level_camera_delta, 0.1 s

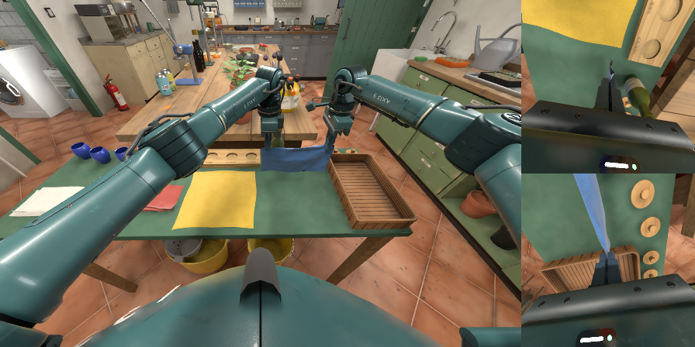R 232 354 489, 1 100 0, -2 0 100, 2. L 24 354 484, 1 100 0, -1 0 100, 2. Base. Head 0 45. Camera 1297, 0 71 71, 100 0 0

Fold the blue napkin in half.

R499511495500499500503 L500510496500499500498 B500500500 E501499
